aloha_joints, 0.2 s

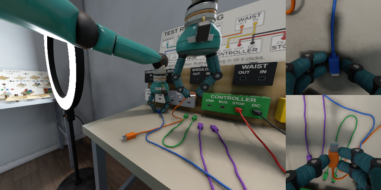R joints 126 42 -78 103 98 -88 -5, 459 13 141, 11 0 -99, -6 100 -1, 10, tips 0 -13 144, 12 15 146, -12 12 146. L joints 114 46 -92 68 96 -73 -20, 648 144 17, 11 2 -99, -40 92 -2, 20, tips 0 19 145, 12 -18 146, -12 -18 146. Torso joints 388. Base. Head 23 9. Camera 181 36 171, 91 39 -16, 39 -92 0
[1.996, 0.808, -1.602, 1.186, 1.670, -1.279, -0.355, 0.16, 0.000, 0.019, 0.145, 0.012, -0.018, 0.146, -0.012, -0.018, 0.146, 2.200, 0.733, -1.366, 1.793, 1.711, -1.536, -0.085, 0.08, 0.000, -0.013, 0.144, 0.012, 0.015, 0.146, -0.012, 0.012, 0.146, 0.388, 0.000, 0.000, 0.000, 0.401, 0.161]

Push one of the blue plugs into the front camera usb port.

[1.993, 0.808, -1.603, 1.184, 1.670, -1.277, -0.356, 0.14, 0.000, 0.016, 0.145, 0.012, -0.016, 0.147, -0.012, -0.014, 0.146, 2.200, 0.733, -1.366, 1.792, 1.711, -1.536, -0.086, 0.00, 0.000, 0.013, 0.130, 0.012, -0.006, 0.137, -0.012, -0.009, 0.136, 0.388, 0.000, 0.000, 0.000, 0.400, 0.161]
